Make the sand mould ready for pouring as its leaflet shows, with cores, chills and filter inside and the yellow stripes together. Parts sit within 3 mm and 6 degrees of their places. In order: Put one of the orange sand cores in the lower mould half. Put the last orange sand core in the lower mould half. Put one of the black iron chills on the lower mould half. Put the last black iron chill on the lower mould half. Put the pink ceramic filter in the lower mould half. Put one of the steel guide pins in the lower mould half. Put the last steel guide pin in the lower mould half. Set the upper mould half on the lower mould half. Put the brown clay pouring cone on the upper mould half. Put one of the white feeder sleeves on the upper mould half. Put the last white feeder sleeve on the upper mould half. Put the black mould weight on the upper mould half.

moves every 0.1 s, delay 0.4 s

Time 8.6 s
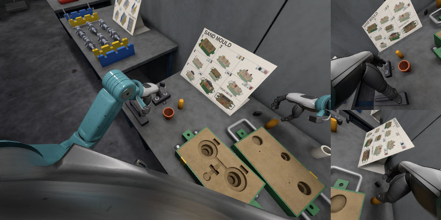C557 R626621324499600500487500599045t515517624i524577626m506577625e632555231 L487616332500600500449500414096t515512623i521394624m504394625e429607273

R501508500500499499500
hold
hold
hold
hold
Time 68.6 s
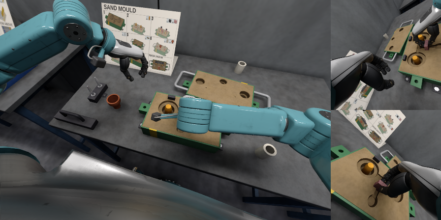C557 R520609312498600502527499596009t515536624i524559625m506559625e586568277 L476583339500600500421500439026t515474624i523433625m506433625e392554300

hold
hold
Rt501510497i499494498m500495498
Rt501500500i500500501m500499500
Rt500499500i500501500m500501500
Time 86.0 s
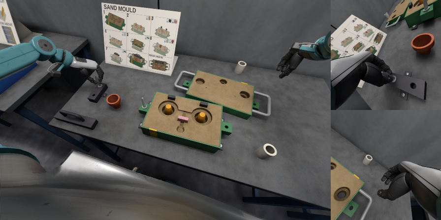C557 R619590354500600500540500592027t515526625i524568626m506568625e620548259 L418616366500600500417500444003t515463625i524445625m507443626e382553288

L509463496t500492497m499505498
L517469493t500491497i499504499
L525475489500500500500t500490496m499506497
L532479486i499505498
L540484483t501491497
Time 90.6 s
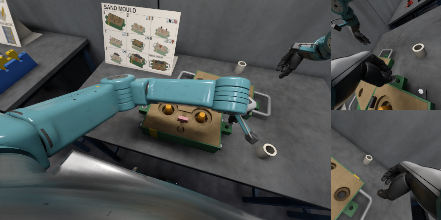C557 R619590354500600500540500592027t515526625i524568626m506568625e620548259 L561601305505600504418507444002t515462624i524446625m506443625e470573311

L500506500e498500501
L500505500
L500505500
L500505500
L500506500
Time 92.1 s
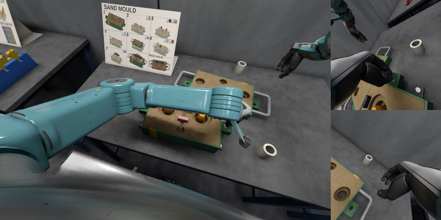C557 R619590354500600500540500592027t515526625i524568626m506568625e620548259 L561607306502600498418501443002t515462624i524446625m506443625e471574310

L504494509487500506500e512477505
L503494507491499504500e509484502
L503494505t502486496m500501500e505488502
L503495504499500500500e502489503
L502496502i498505498e500491503
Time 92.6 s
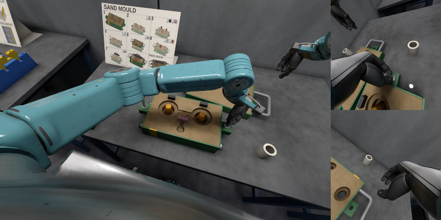C557 R619590354500600500540500592027t515526625i524568626m506568625e620548259 L562606307486593466420469449004t515466625i524446625m506446624e477564312

L501497499m500501500e500492503
L500497499e500493503
L500498499e500493503
L500498499e500493502
Le500494502
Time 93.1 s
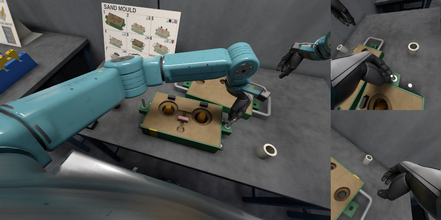C557 R619590354500600500540500592027t515526625i524568626m506568625e620548259 L563604309484591460421465450000t513457623i523449624m506447624e478559313

Lt502502502i501499502m501501502
Lt502500502i501501502m501502502
Lt502502502i501499501m501499501
L500500500t503496499i499503498m500503498
Lt503493498i499505498m499505498
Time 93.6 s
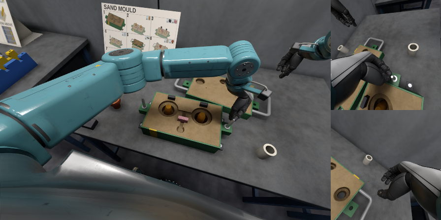C557 R619590354500600500540500592027t515526625i524568626m506568625e620548259 L563603309485591461421465450000t513457623i523449624m506447624e478556315

Lt503490496i499504498m499507497
Lt503490497m499506498
Lt503493498i500501499m500504498
L500499500
L501496502
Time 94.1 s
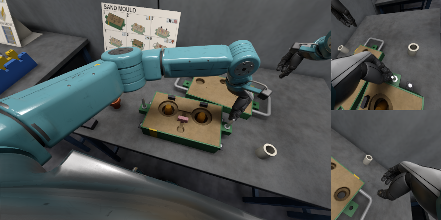C557 R619590354500600500540500592027t515526625i524568626m506568625e620548259 L563603309485591461421465450000t513458624i523452625m506448625e478555315

L501489505e501486503
L501479508t502495499i500499500m500503499e501474505
L501471509i501496501m500502499e501466506
L502466508t502499500i501495501m500498500e502463504
L501465506t502500500i501495501e502469502
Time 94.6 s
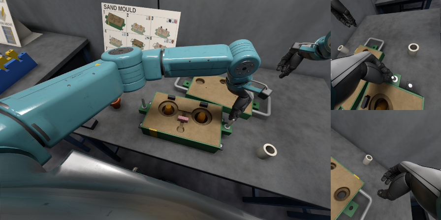C557 R619590354500600500540500592027t515526625i524568626m506568625e620548259 L563602309485590460421465451000t513458624i523453625m507449625e478553315

L501469504t501508500i501490500m500492500e502477500
L500477502t501513500i501484501m500488500e501483500
L500488501e501489499
L500496501i500492500
hold
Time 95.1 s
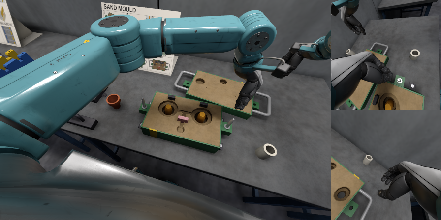C557 R619590354500600500540500592027t515526625i524568626m506568625e620548259 L564586313485591461421465450000t514459625i523451625m507446625e479537317

hold
hold
R500500500
R500503500 L499501502501499500500t500502500i500497500m500498500
R500511500 L493504508502498499500t500503500i500496500m500497500
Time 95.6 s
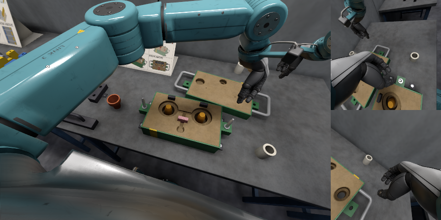C557 R619590354500600500540500592027t515526625i524568626m506568625e619548259 L564582314485591461421465450020t515471625i524436626m507435626e479535317

R500523500 L486509516504495499500i500497500
R499537501 L477515527506492498500
R499546501 L470519535508489497500
R499545500 L466522540509488497500
R500537500 L465523541509488498500e463505510
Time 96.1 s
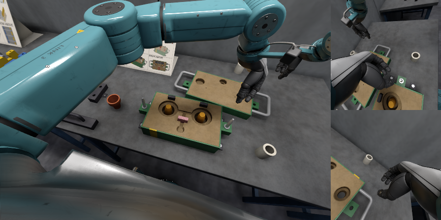C557 R619593354500600500540500592027t515526625i524568626m506568625e619550259 L562583316486591462421467448025t515473625i524433626m507433626e475536318

R501526500 L465522541510488499500
R500517500 L466522541510487499500
R500507500 L466522540510487499500
L466524540510488500500
R500500500 L467524539510488500500
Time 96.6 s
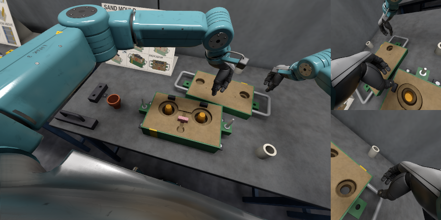C557 R619613354500600500540500592027t515526625i524568626m506568625e617559259 L546593335496597474432479429027t515474625i524432626m507432626e457539324

L470526536509488501500e484510499
L476526528508490501500e490510499
L483525520507492501500e494511498
L491521510505495501500
L497514504
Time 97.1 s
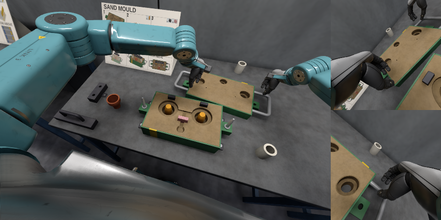C557 R619616354500600500540500592027t515526625i524568626m506568625e616560259 L530604354501600490448492415027t515474625i524432626m507432626e446543324

L499508501
hold
L500500500
hold
hold
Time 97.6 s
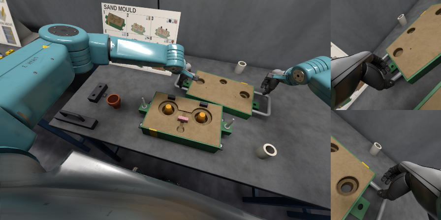C557 R619616354500600500540500592027t515526625i524568626m506568625e616560259 L522616364500600500459500409027t515474625i524432626m507432626e444549324

R501506500 L501506500
R501514500 L501513500
R500519500 L500518499
R500518500 L500518500
R500516500 L500516500
R500514500 L500514500
R500509500 L500509500
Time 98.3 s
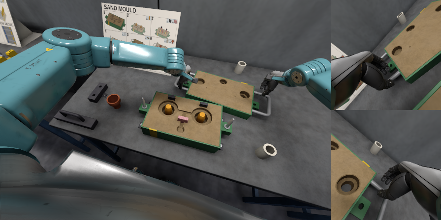C557 R619619354500600500540500592027t515526625i524568626m506568625e615561259 L523619364500600500459500409027t515474625i524432626m507432626e444550323

hold
L500501500
Rt500503500i500497500m500499500 Lt500497500i500502500m500502500
Rt500506500i500493500m500495500 Lt500493500i500506500m500506500
Rt500506500
